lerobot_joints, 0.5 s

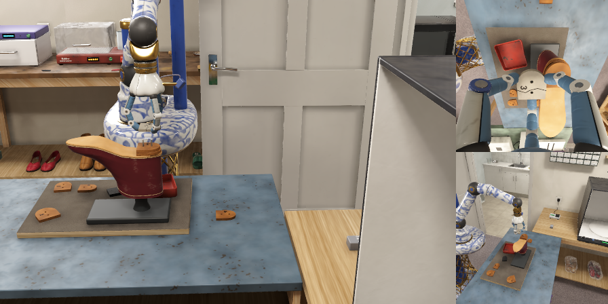R joints -27 27 -25 83 12 72 33, 550 84 257, 1 0 -100, 85 -52 1, 47, tips 0 -32 146, 26 16 145, -28 16 146. Torso joints 587. Base. Camera 1903 213 721, -93 6 -37, 6 100 0
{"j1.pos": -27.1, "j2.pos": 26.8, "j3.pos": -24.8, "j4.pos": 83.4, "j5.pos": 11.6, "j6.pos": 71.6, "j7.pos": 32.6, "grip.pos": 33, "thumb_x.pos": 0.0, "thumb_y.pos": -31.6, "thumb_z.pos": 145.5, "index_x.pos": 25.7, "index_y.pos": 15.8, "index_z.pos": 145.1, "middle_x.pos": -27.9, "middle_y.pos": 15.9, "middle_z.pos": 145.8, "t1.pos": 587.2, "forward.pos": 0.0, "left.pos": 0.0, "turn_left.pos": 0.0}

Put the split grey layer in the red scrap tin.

{"j1.pos": -30.8, "j2.pos": 23.6, "j3.pos": -23.3, "j4.pos": 108.0, "j5.pos": 11.8, "j6.pos": 50.5, "j7.pos": 34.3, "grip.pos": 22, "thumb_x.pos": 0.0, "thumb_y.pos": -3.2, "thumb_z.pos": 132.4, "index_x.pos": -7.3, "index_y.pos": -4.3, "index_z.pos": 124.2, "middle_x.pos": 8.3, "middle_y.pos": -6.9, "middle_z.pos": 122.8, "t1.pos": 587.1, "forward.pos": 0.1, "left.pos": 0.0, "turn_left.pos": 0.0}
